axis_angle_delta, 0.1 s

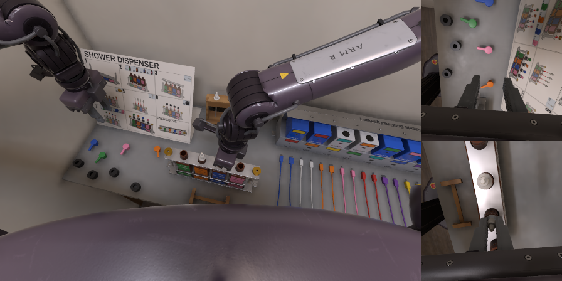R 340 -38 158, 4 11 -99, 95 -31 1, 12. L 469 322 226, 0 0 -100, 98 -22 0, 35. Base. Camera 121 1 679, 48 -1 -88, -1 -100 0

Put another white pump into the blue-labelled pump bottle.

right position: 0.0 0.0 -0.1; gripper: 3.4
left position: 0.0 0.0 0.0
base: 0.0 0.0 0.0
